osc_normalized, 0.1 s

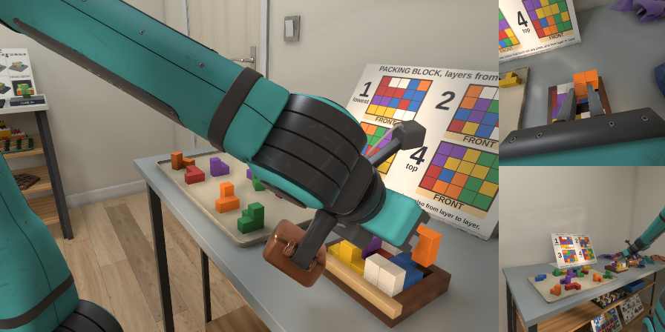R 389 -349 82, 74 -20 -65, -26 -97 0, 20. Camera -19 -463 321, 68 64 -35, 68 -73 0

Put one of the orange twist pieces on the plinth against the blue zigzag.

[-0.002, 0.001, -0.011, 0.000, 0.000, 0.000, 1.00]
